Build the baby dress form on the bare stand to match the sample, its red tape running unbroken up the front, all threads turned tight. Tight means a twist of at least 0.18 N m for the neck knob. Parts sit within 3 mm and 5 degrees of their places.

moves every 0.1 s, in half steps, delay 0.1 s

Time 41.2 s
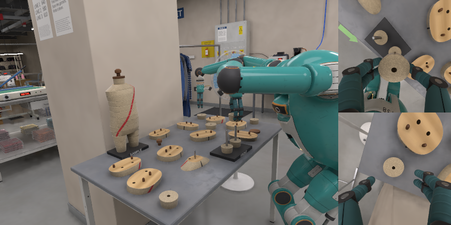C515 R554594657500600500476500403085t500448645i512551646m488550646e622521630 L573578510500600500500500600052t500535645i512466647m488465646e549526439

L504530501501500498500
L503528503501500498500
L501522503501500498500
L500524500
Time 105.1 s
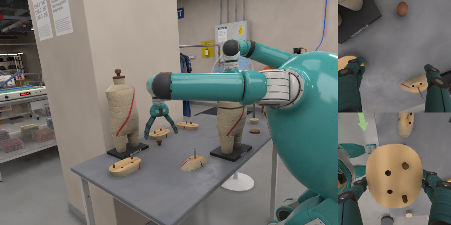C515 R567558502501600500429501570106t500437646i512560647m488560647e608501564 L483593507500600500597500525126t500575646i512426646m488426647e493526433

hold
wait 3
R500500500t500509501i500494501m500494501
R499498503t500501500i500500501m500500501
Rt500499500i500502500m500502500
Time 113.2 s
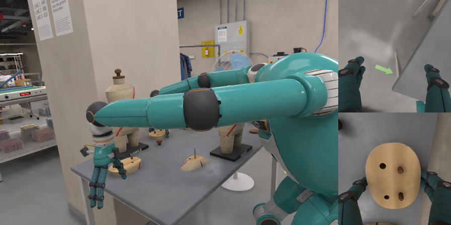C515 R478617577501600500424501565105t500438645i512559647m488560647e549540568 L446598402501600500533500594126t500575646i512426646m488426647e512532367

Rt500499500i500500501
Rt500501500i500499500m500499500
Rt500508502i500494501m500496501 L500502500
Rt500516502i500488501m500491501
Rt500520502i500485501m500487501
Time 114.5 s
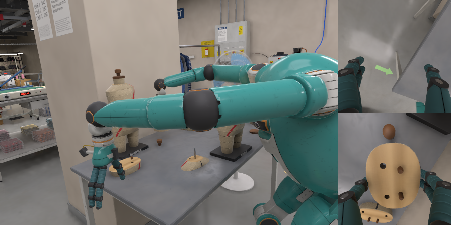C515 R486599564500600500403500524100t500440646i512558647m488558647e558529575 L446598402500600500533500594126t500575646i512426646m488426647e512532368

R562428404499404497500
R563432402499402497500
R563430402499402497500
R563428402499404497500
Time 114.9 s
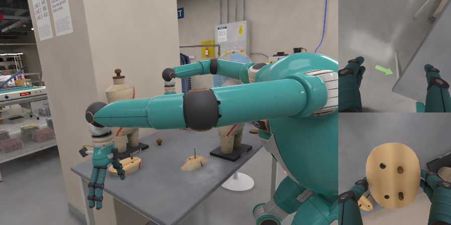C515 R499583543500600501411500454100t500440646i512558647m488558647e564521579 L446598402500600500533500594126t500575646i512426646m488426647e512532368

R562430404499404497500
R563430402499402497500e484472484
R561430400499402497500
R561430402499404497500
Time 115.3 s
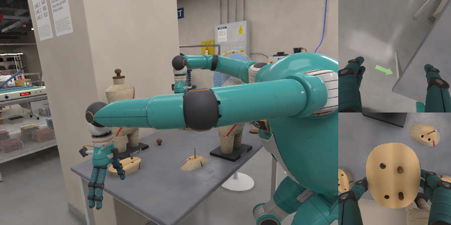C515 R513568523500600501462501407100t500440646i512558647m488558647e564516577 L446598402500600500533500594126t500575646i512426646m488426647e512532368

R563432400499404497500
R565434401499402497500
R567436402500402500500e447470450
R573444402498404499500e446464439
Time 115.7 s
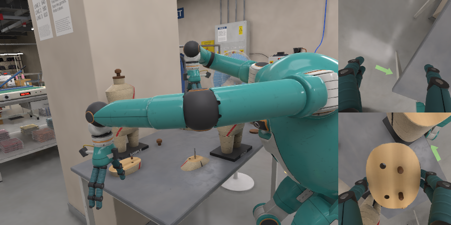C515 R526554502500600501532500405100t500440646i512558647m488558647e555512571 L446598402500600500533500594126t500575646i512426646m488426647e512532368

R579452403499406497500
R577464411499414497500 L500500500
R571472422501424498500
R554482444501444498500
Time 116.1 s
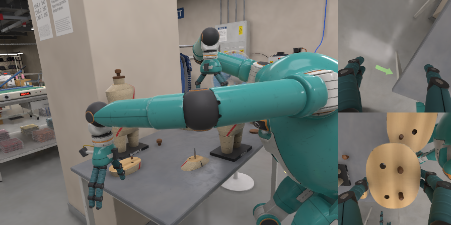C515 R540546485500600501580500440100t500440646i512558647m488558647e544505557 L446598402500600500533500594126t500575646i512426646m488426647e512532368

R532488464499466497500
R514494483499484497500
R504498495498496499500
hold
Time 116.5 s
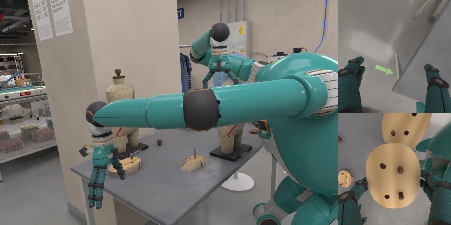C515 R548543476501600501594500466100t500440646i512558647m488558647e538503547 L446598402500600500533500594126t500575646i512426646m488426647e512532368

hold
hold
B500500496
B500500485
B500500469
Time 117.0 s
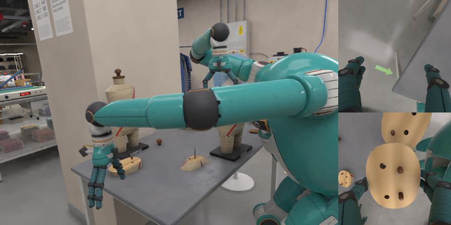C515 R548543476501600500594499465100t500440646i512558647m488558647e538503548 L445598403500600500533500594126t500575646i512426646m488426647e512532368

B500500454
B500500442
B500500434
B500500430
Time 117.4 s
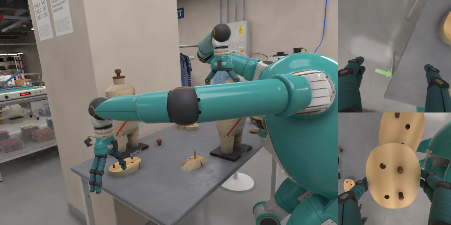C515 R553543485501600500589499454100t500440646i512558647m488558647e551503557 L441598425500600500545500589126t500575646i512426646m488426647e503532382

B500500431
B500500435
B500500443
B500499455
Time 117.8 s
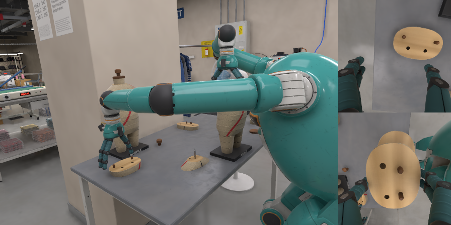C515 R562543497501600500577499436100t500440646i512558647m488558647e575503568 L440598461500600500562500578126t500575646i512426646m488426647e492532407

B500499469
B499500486
hold
hold
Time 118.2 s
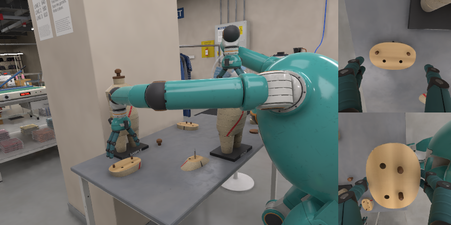C515 R567543503501600500571499429100t500440646i512558647m488558647e587503572 L443598479500600500570500572126t500575646i512426646m488426647e489532420

hold
hold
hold
hold
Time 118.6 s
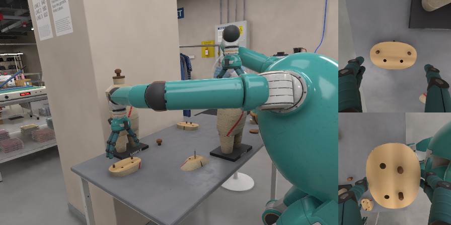C515 R567543502501600500571499429100t500440646i512558647m488558647e587503572 L443598478500600500569500572126t500575646i512426646m488426647e489532419

R500512498
R500524498
R500528498
R500524498502500500500
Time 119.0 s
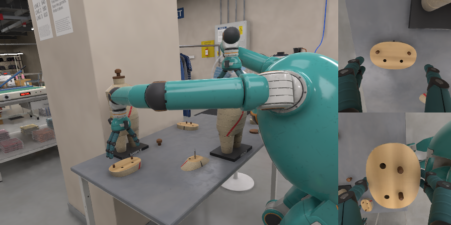C515 R567545502501600500571499429100t500440646i512558647m488558647e587504572 L443598478500600500569500572126t500575646i512426646m488426647e489532419

R500522500
R500522500
R500520500
R500518500
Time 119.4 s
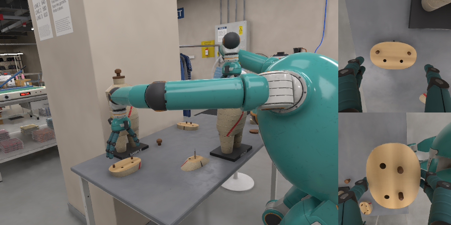C515 R567551502501600501571500429100t500440646i512558647m488558647e585507572 L443598478500600500569500572126t500575646i512426646m488426647e489532419

R500512500
hold
hold
hold
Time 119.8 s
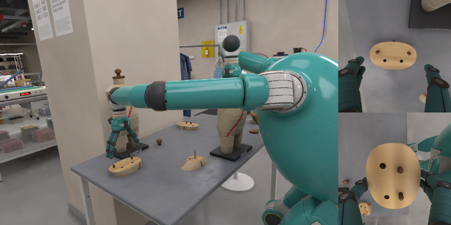C515 R567553502501600501571500429100t500440646i512558647m488558647e585509573 L443598478500600500569500572126t500575646i512426646m488426647e489532419

hold
Lt500501499i500498500m500498499
Lt500509495i500491496m500491496
Lt500518488i500481490m500481489
Lt500523483i500476485m500476485
Lt500519484i500479485m500479485
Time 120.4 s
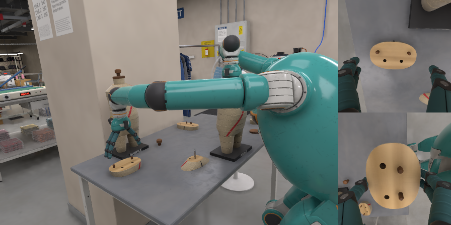C515 R567553502501600501571500429100t500440646i512558647m488558647e585509573 L443598478500600500569500572126t500587639i512414641m488414641e489532419

Li500488490
hold
Lm500498498
hold
Rt500509501i500491501m500492501 L500506500t500495505i500506504m500506504
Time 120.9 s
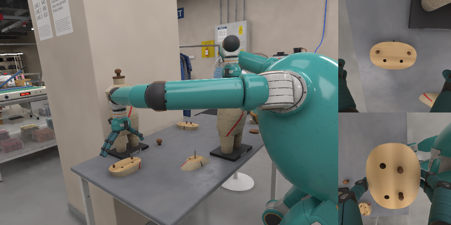C515 R567553502501600501571500429100t500440646i512558647m488558647e585509573 L443598478500600500569500572126t500602626i512399629m488398629e489532419

R500500500t500499500i500500501m500500501 L500516500
R500498498t500499500i500502500m500502500 L500528498i500506503m500506503
Rt500498500i500503500m500503500 L498538498t500494505i500505503m500505503
Rt500497500i500504500m500504500 L498544496t500494505i500505503m500505503
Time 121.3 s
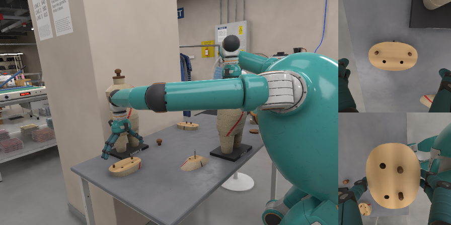C515 R567553502501600501571500429104t500438646i512559647m488559647e585509572 L443601478500600500569500572126t500597630i512405633m488404632e489533420

Rt500493500i500508500m500508500 L500546496t500494505i500505504m500505504
R500490500t500491501i500511500m500511500 L500544498t500494504m500505503
R500474500i500511500m500510500 L498544498t500494504i500506504
R496454513t500494500 L498540500500498500500t500495504i500507505m500507505
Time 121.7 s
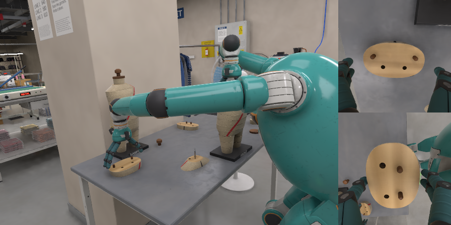C515 R567552502501600501571500429119t500431646i512567647m488567647e585508572 L443611477500600500569500572126t500591636i512410637m488409636e489538420

R488438534500498500500m500503500e540464511 L500534500i500507505m500505504
R476440563500496500500e559466521 L500526500t500496503i500506504m500505503
R465458591500494500500e577478533 L500516500t500499501i500502501m500506504
R457486610500494500500e573502535 L500510500t500495503i500506503m500503502
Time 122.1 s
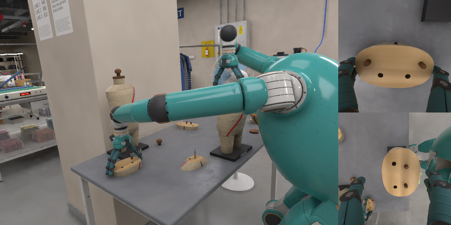C515 R564541509501600501572500430126t500425646i512575647m488574647e592502574 L442618477500600500569500573126t500587639i512415640m488415640e490542422

R454510616500494500500e564516532 Lt500489506i500511505m500507504
R454532615e554520526 Lt500482508i500516507m500513505
R453548609502496502500e543526523 Lt500480508i500517507m500515506
R454560604502496502500 Lt500481508i500517507
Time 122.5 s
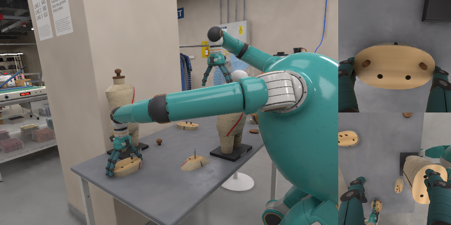C515 R555541533501600500574499433126t500425646i512574647m488574647e607504581 L442618477500600500569500572126t500586639i512415640m488415640e490542422

R458570600502496502500
R459576596500496502500
R459578594
R457580594502498500500 L504496501
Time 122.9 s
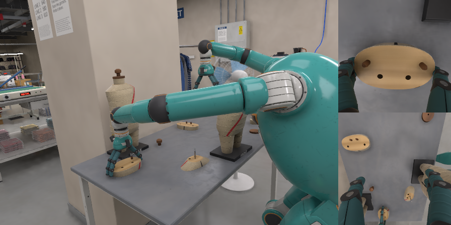C515 R546555554501600500576499436126t500425646i512574647m488574647e612512585 L442618477500600500569500572126t500585639i512416641m488416640e490542422

R457580594502498500500e493532507 L508480501
R459580592500496502500e490532503 L523452505
R461580591 L546424511
R461582589502498502500 L570412516
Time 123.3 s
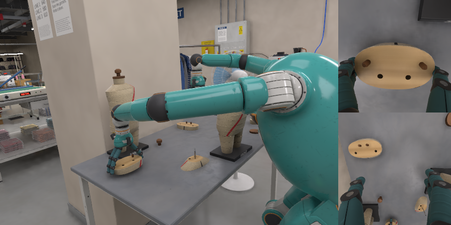C515 R537572574501600499578499437126t500425646i512574647m488574647e611520587 L445614478500600500569500573126t500585639i512416641m488416640e489540419

R461582589502498502500 L587412520
R460586587 L597416520
R460588586502498502500 L601420522
R465590575 L602422524
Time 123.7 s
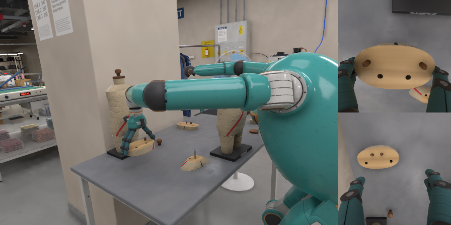C515 R530589594501600499578499438126t500425646i512574647m488574647e603529585 L462596482499600500569501573126t500585639i512416641m488416641e488529412

R473590558502498502500 L604422524
R482578534 L604422524
R490554513 L606422523e508452517
R494532501 L606422523
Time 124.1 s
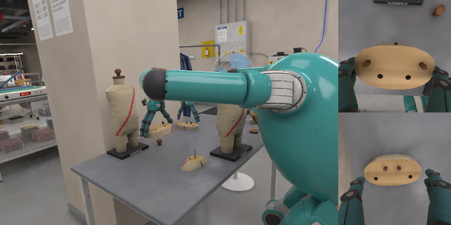C515 R525607607501600499579499439126t500425646i512574647m488574647e593539581 L483579487499600500569501573126t500585639i512416641m488416640e489521412

L604422524
L603428522
L604424524
L606426523
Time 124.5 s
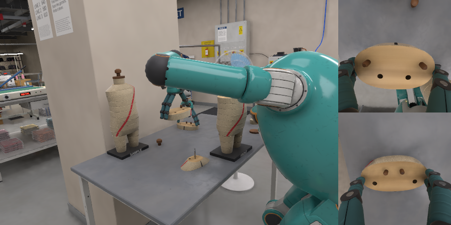C515 R524611607500600500579500439126t500425646i512574647m488574647e592541580 L506563492499600500569500573126t500585639i512416641m488416641e491511418

L608428523
L610434523e533450556
L613442520e539448558
L617454520500502498500e544454561
